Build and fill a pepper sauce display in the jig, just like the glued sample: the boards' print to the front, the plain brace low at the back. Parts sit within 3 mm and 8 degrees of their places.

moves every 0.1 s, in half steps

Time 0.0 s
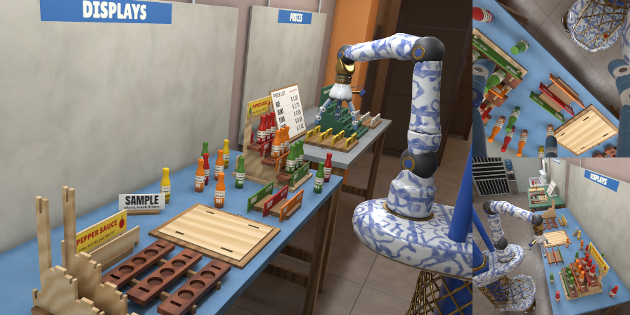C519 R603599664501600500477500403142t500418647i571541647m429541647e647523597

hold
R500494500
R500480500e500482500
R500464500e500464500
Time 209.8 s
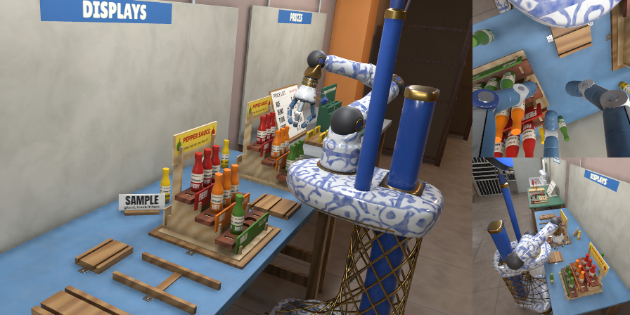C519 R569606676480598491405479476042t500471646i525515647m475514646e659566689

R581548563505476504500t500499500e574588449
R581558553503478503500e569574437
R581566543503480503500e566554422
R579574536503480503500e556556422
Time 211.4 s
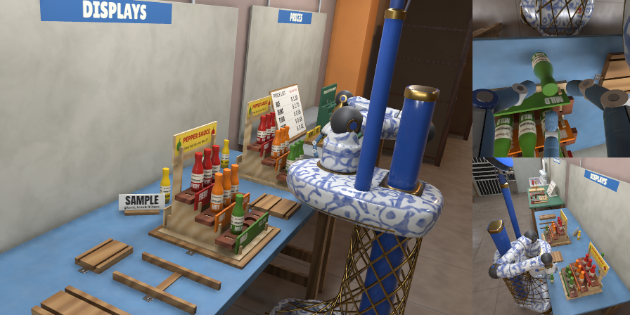C519 R602644692478597487419474448044t500470646i526515647m474515646e683600657

R494544498e498526496
R496526499e500520497
R498508499e498510499
hold
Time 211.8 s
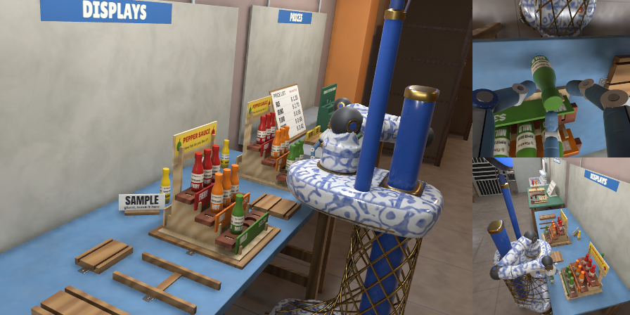C519 R601650691478597487419474448044t500470646i526515647m474515646e682604657

Rt500502500i497498500m502499500
Rt500508500i492496500m507496500
Rt500512500i489494500m510494500
Rt500512500i489494499m510494500
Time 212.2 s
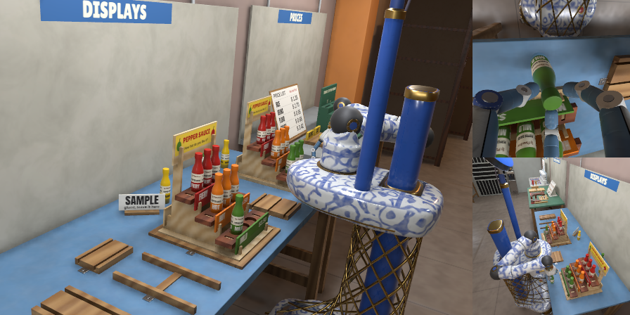C519 R601650691478597487419474448030t500477647i520511647m480512647e682604657

Rt500505500i495497499m506496500
Rt500499500i499499500m504497500
Rt500504498i495496497m504497498
Rt500510496i488493494m509495495
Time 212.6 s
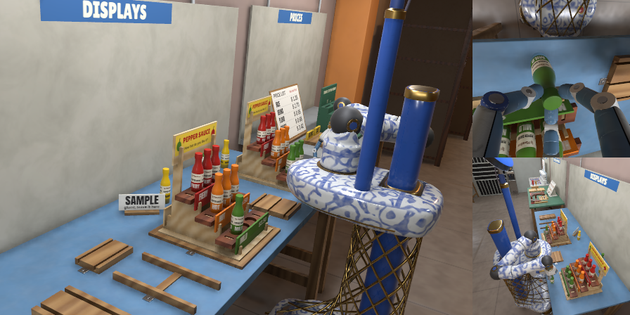C519 R601650691478597487419474448021t500481647i516509647m484509647e682603657

Rt500511495i486493493m511494494
Ri487493494
hold
Rt500509496
hold
R500496500
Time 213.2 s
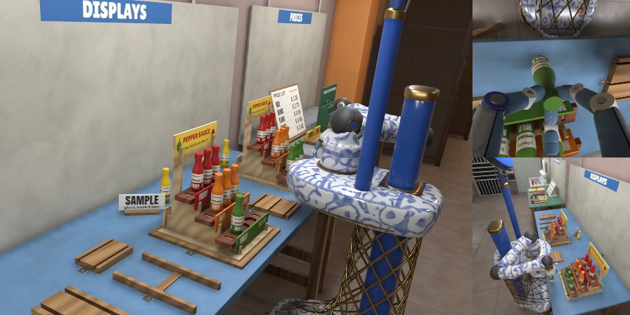C519 R601650691478597487419474448019t500482646i515509647m485509646e682604657

R500478500
R497454500
R487428497e494458526
R473410496500502500500t500510496i488492493m512494494e487444541
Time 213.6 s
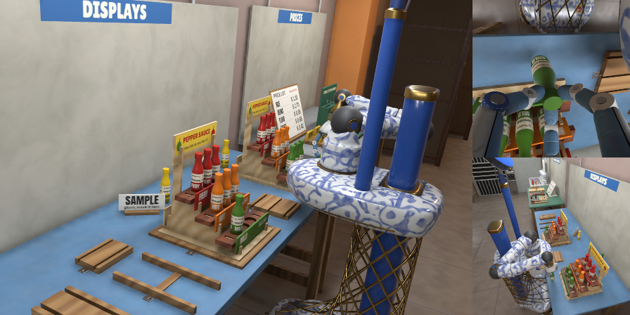C519 R599639691478597487419475448019t500482646i515509647m485509646e682598659

R455408492498504499500t500511495i486491492m513493492e482434555
R437414485498506499500t500512495i485490491m515492492e475430562
R424424480498510499500t500513494i484490490m515492491e463426568
R416434473497512500500
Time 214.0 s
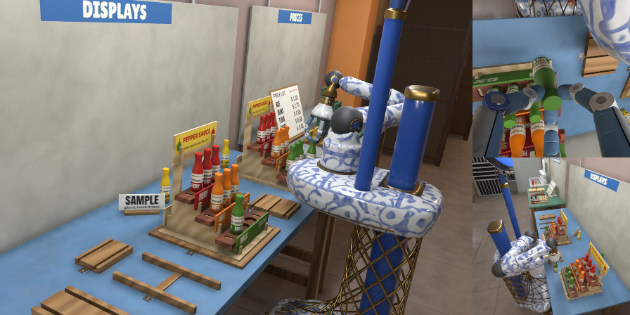C519 R586622688479597489415476452019t500482646i515508646m485508646e676583672

R410444465499512502500
R408450461500514500500
R406456455498516499500
R408462449497518500500e420422548
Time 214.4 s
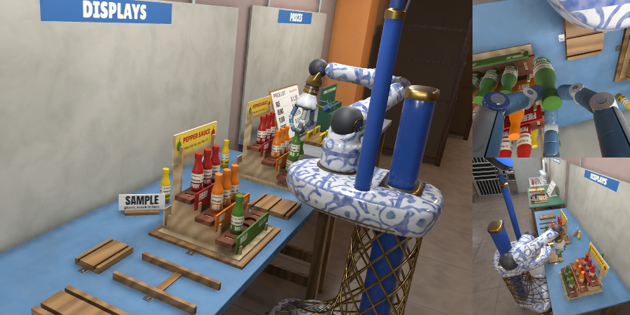C519 R567613679480597491410478461018t500482646i515508646m485508646e662565684

R413466440499520502500e419424537
R419468432500520500500
R426470422500522500500
R433474415497524500500
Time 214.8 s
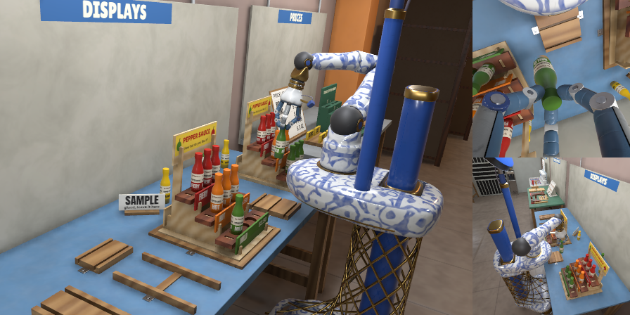C519 R551606665480598495405479475018t500482646i515508646m485508646e644546689

R443476408497526500500
R450478403497526500500
R457482398500526500500
R462486397500526500500
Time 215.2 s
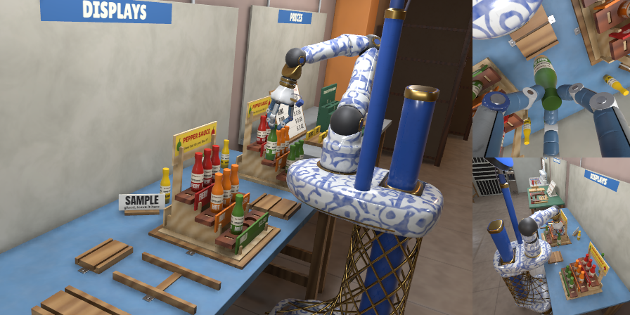C519 R541602645480598499402480493019t500482646i515508646m485508646e627528682

R467488394497526500500
R470492394497526500500
R474496392499526502500
R476500390499526502500e430458428
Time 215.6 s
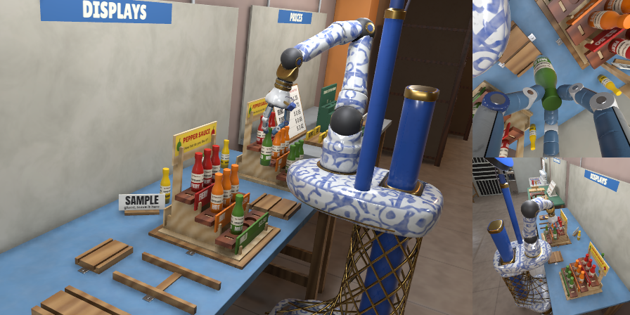C519 R535601622480598503403480512018t500482646i515508646m485508646e613514666

R476506390499524502500e422470437
R476510393497524500500e424474428
R475516395499522502500e442472397
R473524396499522502500e466474364
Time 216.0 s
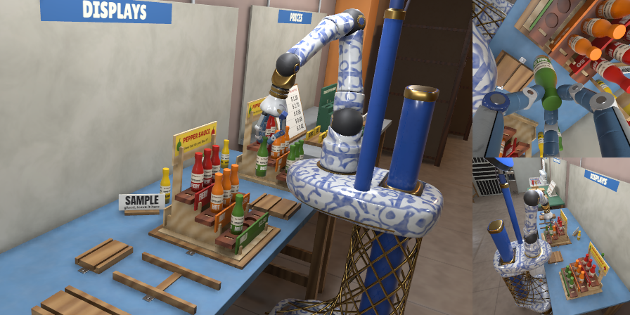C519 R531604601481598507406480527018t500482646i515508646m485508646e598507648

R471532396497520503500e483484340
R468540400497518503500i484490491m514492492
R466548408499516502500
R465556415499514502500
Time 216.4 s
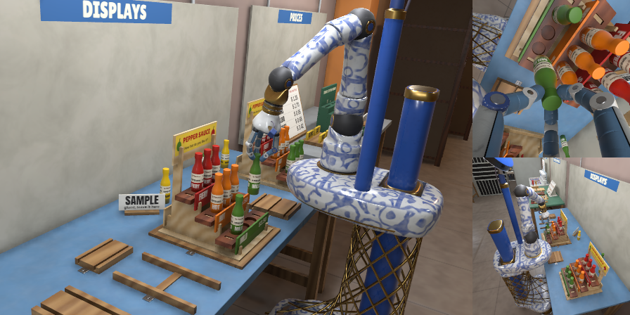C519 R525614581482598510410480539018t500482646i515508646m485508646e596507612

R467568430497512503500
R474572446497508503500e468540412
R482564468e466528450
R490548487
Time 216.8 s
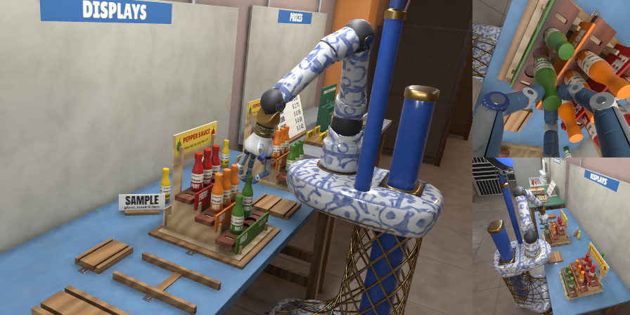C519 R520628571482598511412479544018t500482646i515508646m485508646e590515591

R497526497
R500506500499500502500
R500498503
hold
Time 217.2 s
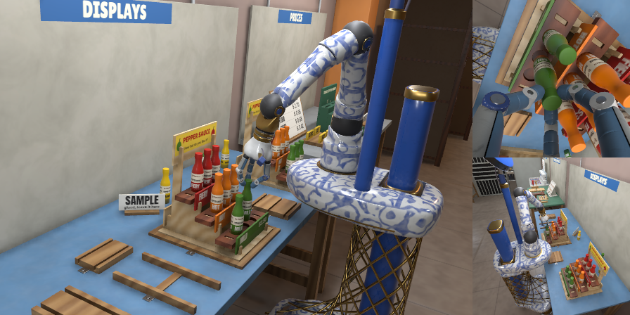C519 R520630571481598510413479544019t500482646i515508646m485508646e589517589

hold
hold
R500508500496500499500t501514493m513492493
R499516502
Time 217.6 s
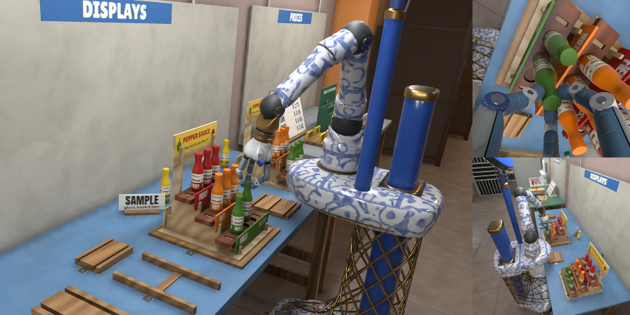C519 R520631570482598508413480544019t500482646i515508646m485508646e589517589

R499522502496500499500e494510485
R500520500
R501518498
R500514500e500510484
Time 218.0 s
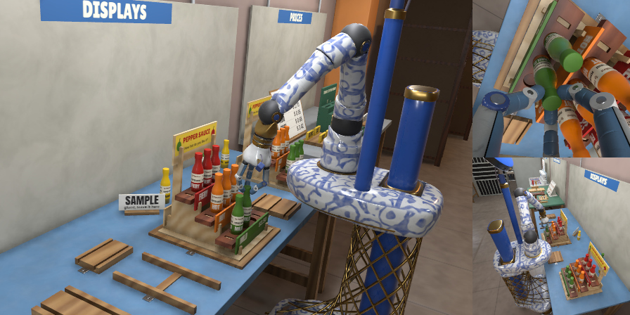C519 R520635570482598507412481544019t500482646i515508646m485508646e588518586

R500516500e501512480
R500518500e499512482
R499512502e498508490
R500504503e500504497
